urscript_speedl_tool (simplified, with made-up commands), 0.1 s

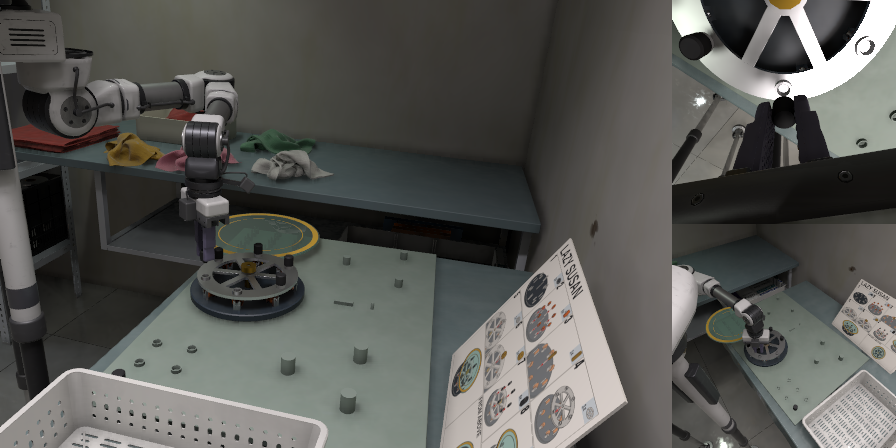R -226 460 988, 0 100 0, 63 0 -78, 19. Base. Camera 579, 2 36 93, 100 -7 0

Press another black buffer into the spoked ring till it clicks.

speedl(in_tool([0.000, 0.000, 0.000, 0.00, 0.00, 0.00]), a=5)
rq_move(255)
set_base([0.000, 0.000, 0.00])
